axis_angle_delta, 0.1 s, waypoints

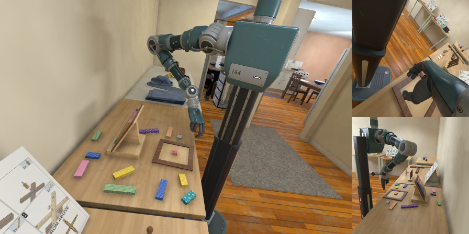R 26 -159 114, 0 -1 -100, 47 88 -1, 41, tips 15 19 124, 24 75 125, 6 75 125, -10 40 66, -22 39 59. Base. Camera 762 150 577, -76 -47 -44, -58 80 16

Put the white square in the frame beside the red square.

position: -2.9 -4.6 -2.0; rotation: 0.01 0.00 -1.00 16.7; thumb: 0.0 0.0 0.0; index: 0.0 0.0 0.0; middle: 0.0 0.1 0.0; ring: 0.0 0.0 0.0; little: 0.0 0.0 0.0
base: 0.0 0.0 0.0
